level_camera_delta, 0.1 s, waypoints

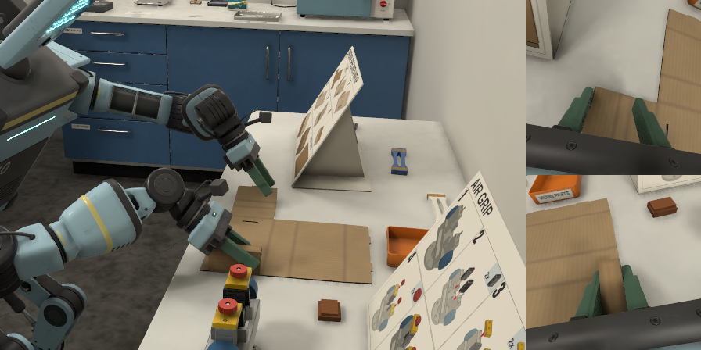R -4 611 1061, 81 58 -13, -12 -6 -99, 24. L 26 597 1365, 58 80 -14, -10 -10 -99, 53. Base. Camera 640, 1 39 92, 100 -2 0

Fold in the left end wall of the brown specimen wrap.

R501508498500500500491 L497493483498503501499 B500500500
